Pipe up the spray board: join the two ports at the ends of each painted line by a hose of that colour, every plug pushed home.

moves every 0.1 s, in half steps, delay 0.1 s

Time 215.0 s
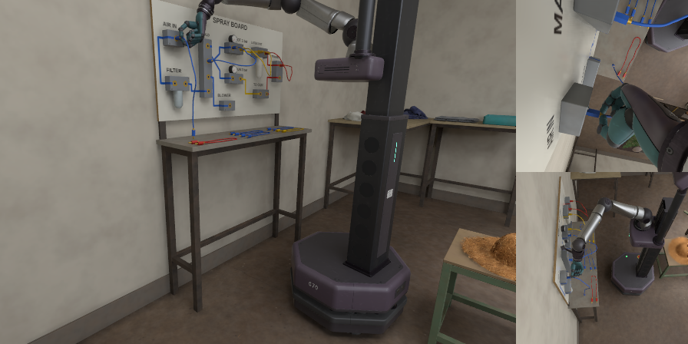C515 R421449586418537456534593515000t514538607i519553609m506545563r490543556l478542551e537401632

hold
hold
hold
hold
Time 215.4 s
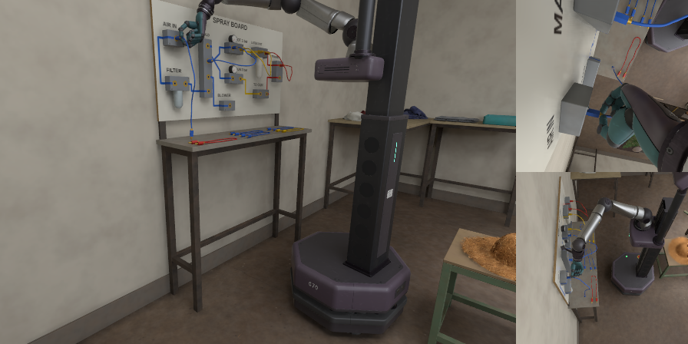C515 R421449586418537456534593515000t514538607i519553609m506545563r490543556l478542551e537401632

hold
hold
hold
R493496517500502500500
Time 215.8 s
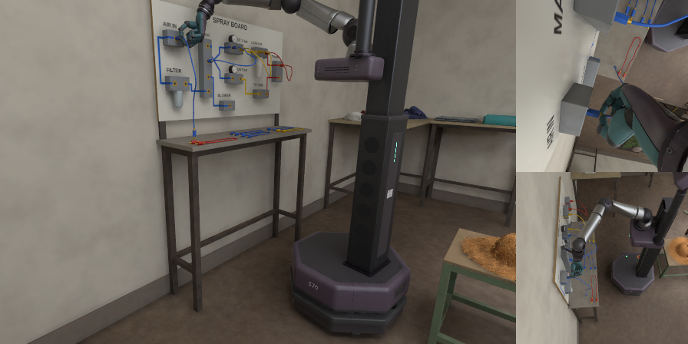C515 R421449586418537456534593515000t514538607i519553609m506545563r490543556l478542551e537401632

R501498504500500500500t506515489i504484488m500500502r500499501l501499501
R503498501t505503497i501499496m500500504r500499502l501497503
R503498501t504492500i499511499m500500507r500497506l501498507
R506496504t503489502i498514500m500499505r500498508
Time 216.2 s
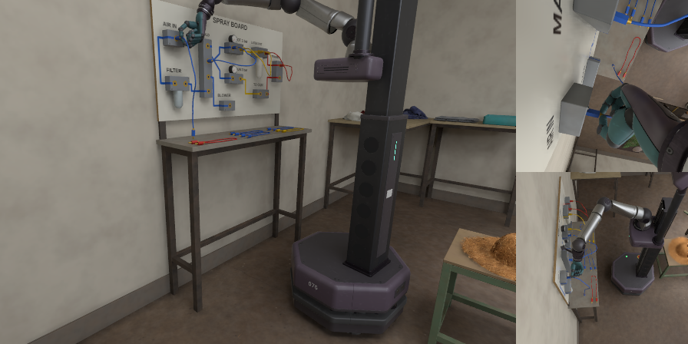C515 R421449586418537456534593515000t515537606i519554607m506544566r490542558l479540553e538401632

R509496508t503488502i498514501m500500503l500500504
R512490511t503490502i499505500m500499505r500501503l500500502
R518490511t502495500r500500502
R531486510t500501499m500500503r500500501
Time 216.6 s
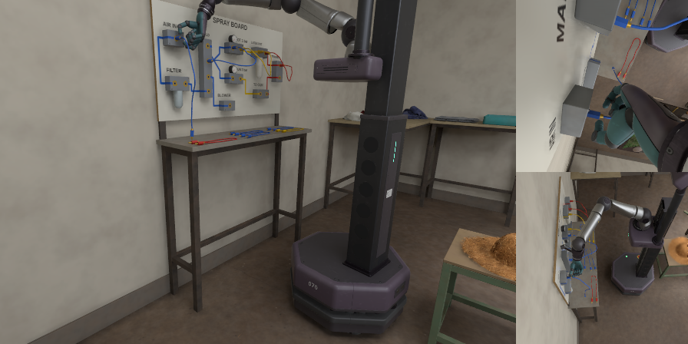C515 R422449588418537456534593515016t518525608i517568608m506543573r490540565l478539559e538400633

R542482511498500501500t499503499i500499500
R551484501494504500500
R557488487487510498500
R569496468475518496500
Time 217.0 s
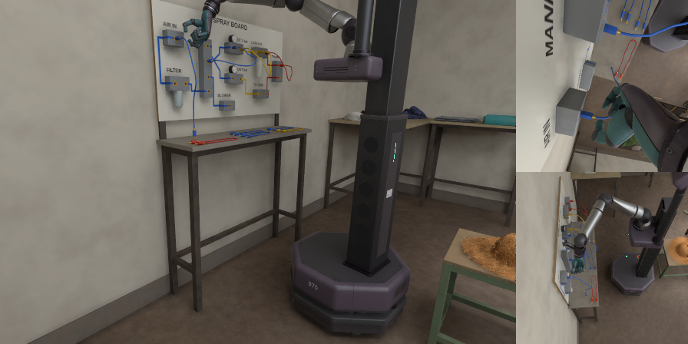C515 R427447588418536456534593513013t517527607i517567608m506544574r490540566l479539559e543397636

R581500453466524495500
R597512443462528494500e561460523
R607522436459530493500e565456518
R611536430458530493500e561456511
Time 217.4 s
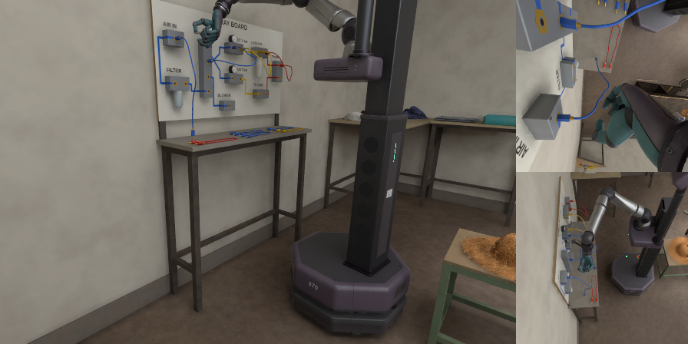C515 R437447583414532460537593496013t517527607i517567608m506544574r490540566l479539559e551392640

R609548429456530494500
R606560432456530494500
R601570436458530493500
R594584440458530493500
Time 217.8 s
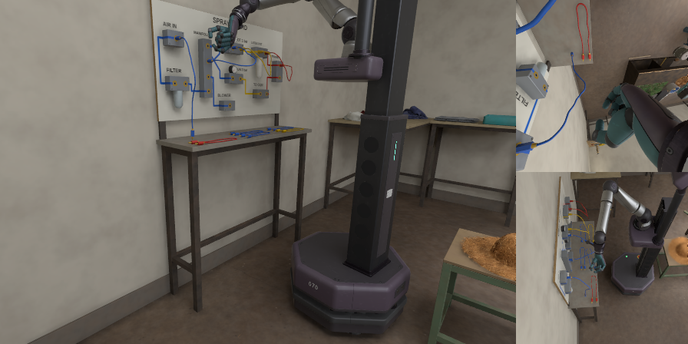C515 R455455571408526469536586465013t517527607i517567608m506544574r490540566l479539559e560385641

R584594444458532493500
R572604452458532493500
R562612458456530494500
R549618470456530494500
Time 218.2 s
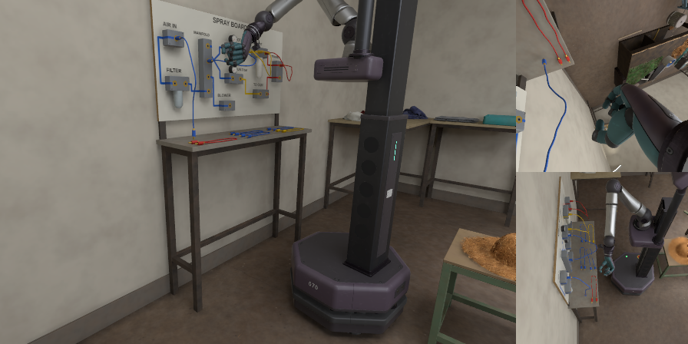C515 R468470562405524480531574441013t517527607i517567608m506544574r490540566l479539559e560379634

R535626479456532494500
R518630492458532493500
R504632499459532493500
R490632508459532493500
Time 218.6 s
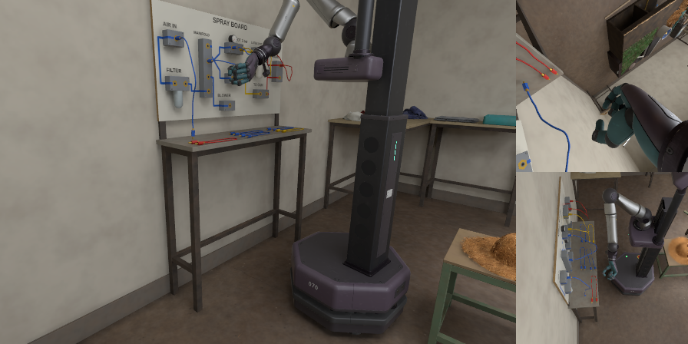C515 R472490560403524490522556420013t517527607i517567608m506544574r490540566l479539559e547386628

R478630516458532495500
R466626524458532495500
R453622531458532495500
R443614537458532493500
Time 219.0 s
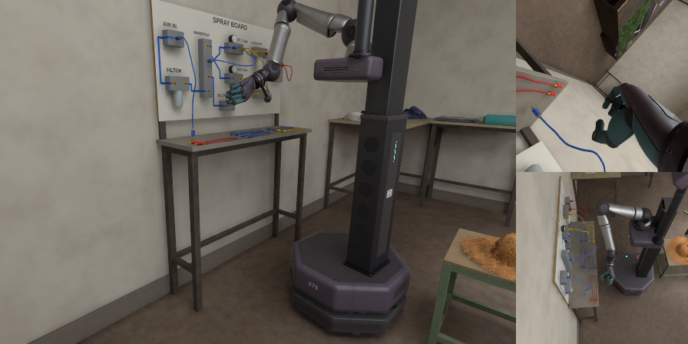C515 R468510563403526501508536407013t517527607i517567608m506544574r490540566l479539559e535410635

R434608542458532493500
R424598549458530493500
R419590553458530495500
R416576552460530495500
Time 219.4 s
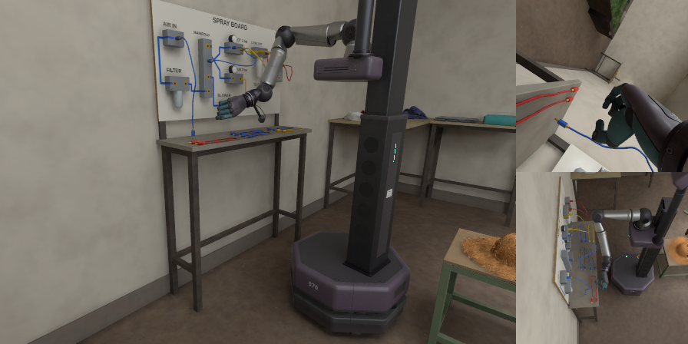C515 R457527569406531511493514401013t517527607i517567608m506544574r490540566l479539559e534437644

R421562548462530494500
R431542539466526495500
R445528530473520496500
R464514519
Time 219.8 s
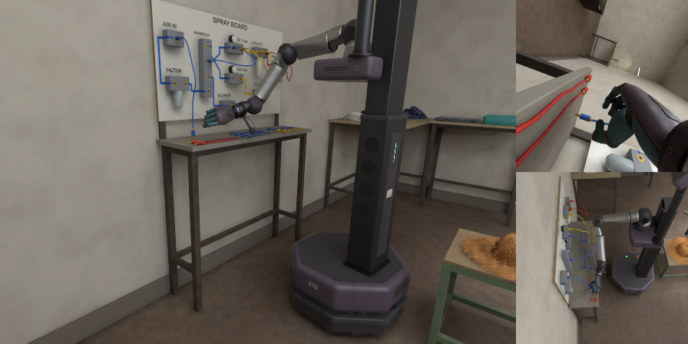C515 R445537577409537519478495403013t517527607i517567608m506544574r490540566l479539559e537456646

hold
hold
R500498500
hold
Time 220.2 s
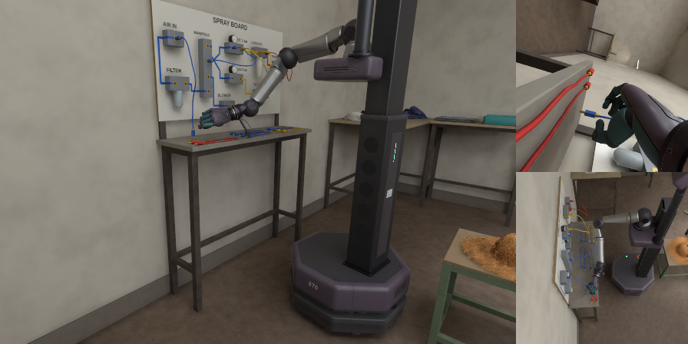C515 R441539579410539520474490404013t517527607i517567608m506544574r490540566l479539559e538460645

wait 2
R489500498506502500500
R477502495513502500500
R466502495519502500500
R464502493520500502500
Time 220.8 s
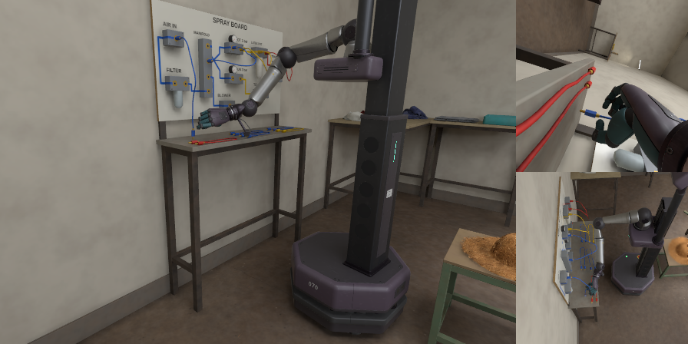C515 R439539578410538522474492404013t517527607i517567608m506544574r490540566l479539559e536460644

R466500499515500501500
R469500502
R475498507
R480498505
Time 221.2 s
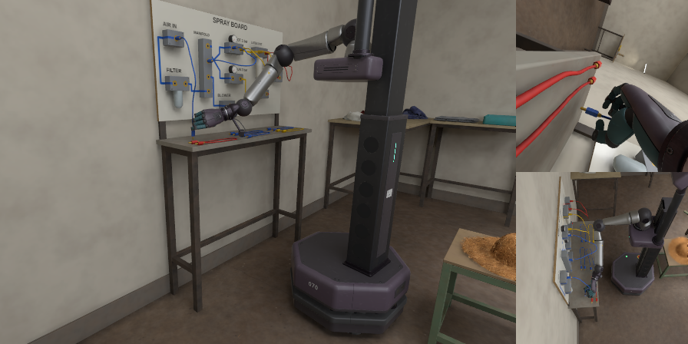C515 R433540578410536525474501404013t517527607i517567608m506544574r490540566l479539559e532458639

hold
hold
R500496500
hold
